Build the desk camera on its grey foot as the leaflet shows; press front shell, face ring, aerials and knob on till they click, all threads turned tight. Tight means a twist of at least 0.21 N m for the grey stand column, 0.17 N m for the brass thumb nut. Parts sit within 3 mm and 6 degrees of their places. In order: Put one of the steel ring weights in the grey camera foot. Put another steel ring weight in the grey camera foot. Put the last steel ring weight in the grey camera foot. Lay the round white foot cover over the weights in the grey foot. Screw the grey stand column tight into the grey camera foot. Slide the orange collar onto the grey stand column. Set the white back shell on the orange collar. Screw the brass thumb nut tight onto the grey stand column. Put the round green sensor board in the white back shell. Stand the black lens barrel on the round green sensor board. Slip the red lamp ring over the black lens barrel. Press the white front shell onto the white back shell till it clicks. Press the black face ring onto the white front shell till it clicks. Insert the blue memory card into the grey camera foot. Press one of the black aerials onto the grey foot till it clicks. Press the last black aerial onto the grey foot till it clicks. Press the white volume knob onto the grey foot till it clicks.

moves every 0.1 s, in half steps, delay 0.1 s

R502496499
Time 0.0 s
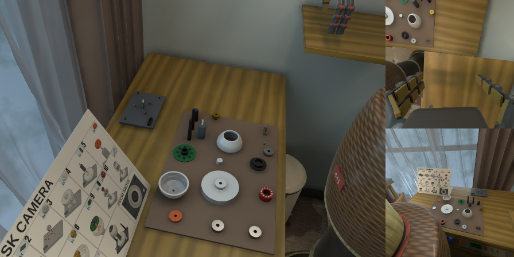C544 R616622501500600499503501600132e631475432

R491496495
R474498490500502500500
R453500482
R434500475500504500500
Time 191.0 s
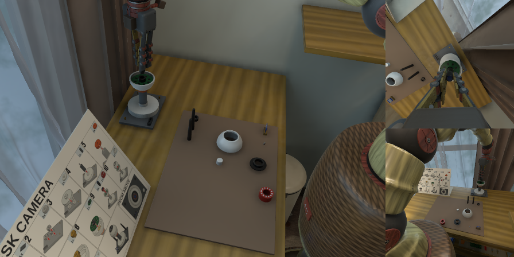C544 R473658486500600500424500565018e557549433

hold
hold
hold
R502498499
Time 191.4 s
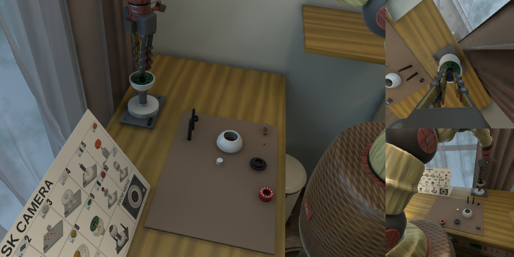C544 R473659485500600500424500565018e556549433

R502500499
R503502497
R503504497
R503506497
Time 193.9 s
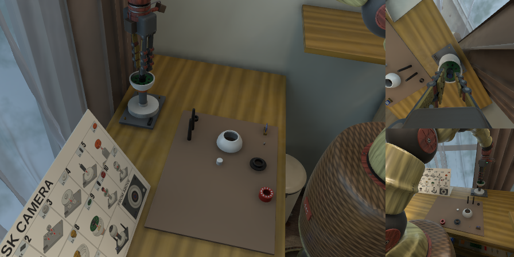C544 R474656485500600500424500565028e558547432

R553450453
R573464436
R582478424
R587486423498498499500
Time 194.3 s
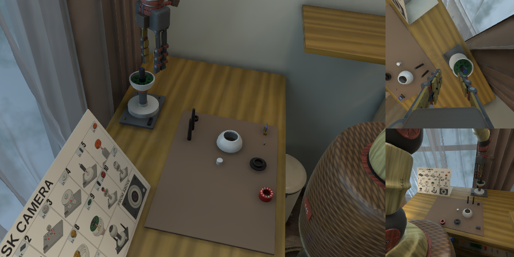C544 R487649473499600501424499565053e568531424

R587494423
R586498425499498498500
R587502423
R587504421
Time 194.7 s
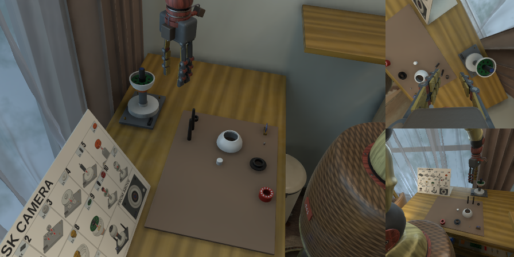C544 R507649455499600500423499564053e581519414

R587508421
R587512423
R585514423499498498500
R584516425
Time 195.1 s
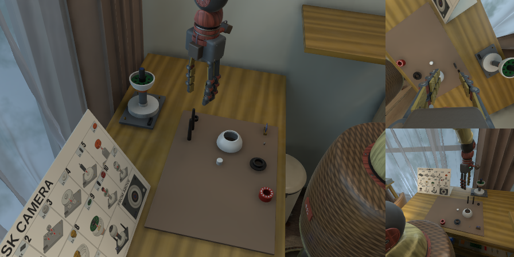C544 R523652441499600501423499564053e592511405

R584520425
R584524425
R584528426
R584532426498498499500
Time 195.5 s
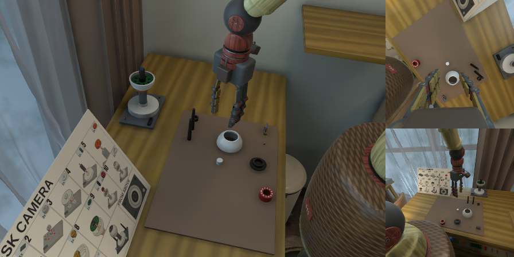C544 R540657425500600501423499564053e602507397

R581538428
R579542429
R578548433
R575556436
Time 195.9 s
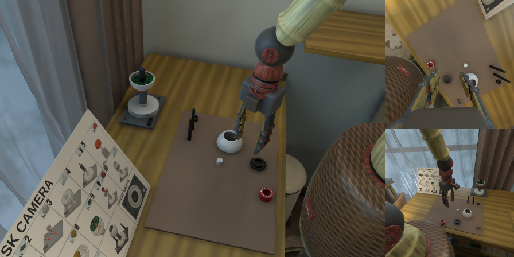C544 R557667410500600501422499563053e607507392

R567568442498498499500
R558576450
R542580464
R527578479
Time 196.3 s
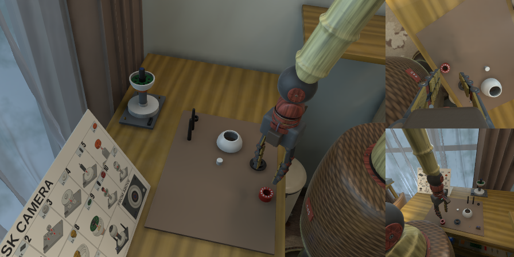C544 R569685399500600500422500562053e600514391

R513562491
R505540497
R502518501
hold
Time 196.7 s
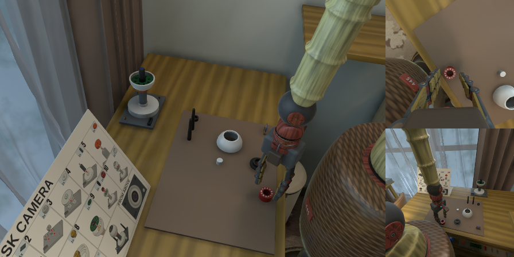C544 R570693398500600500422500562053e591521393

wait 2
R502498501
hold
R501498502
R501498504
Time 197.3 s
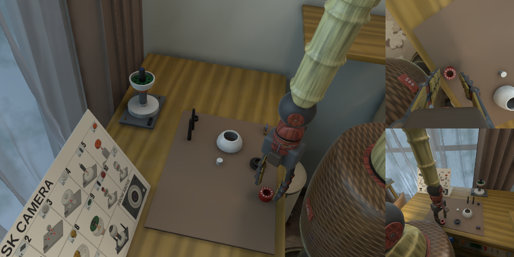C544 R570693398500600500422500562053e591521393

hold
hold
hold
R502514499
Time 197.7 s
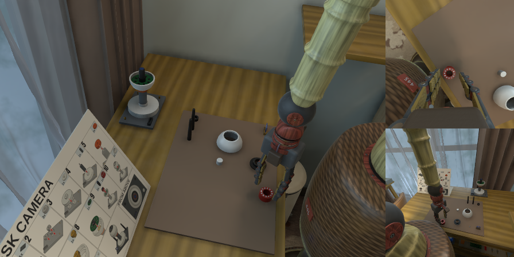C544 R570693398500600500422500562053e591521393

R501528498
R502534499
R500526500
R504514499
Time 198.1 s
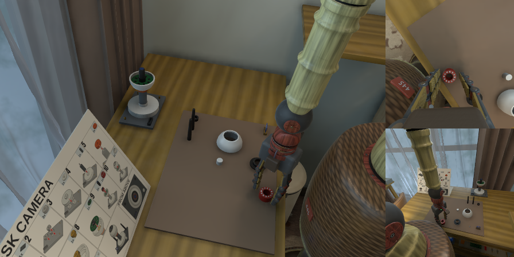C544 R570699398500600500422501562053e586527395

hold
hold
R502496501500500500472
hold
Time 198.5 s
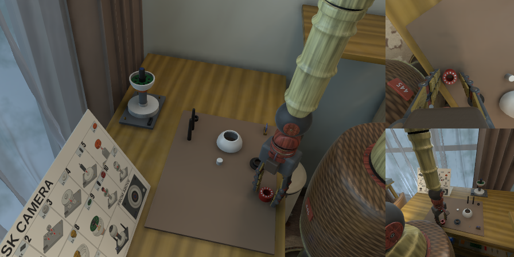C544 R570700398500600500422500562053e585527394

hold
hold
hold
hold
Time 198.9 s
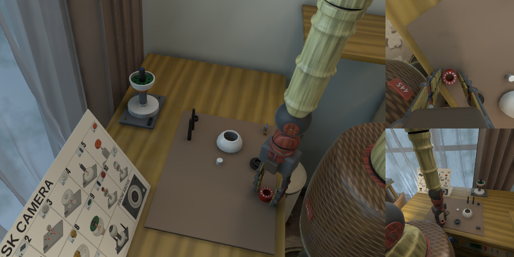C544 R570700398500600500422500562041e585527395

hold
hold
hold
hold
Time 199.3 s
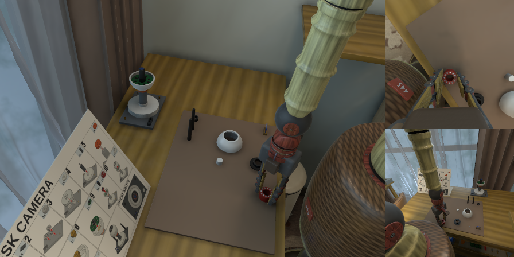C544 R570700398500600500422500562035e585527395

hold
hold
R502478501
R501456502
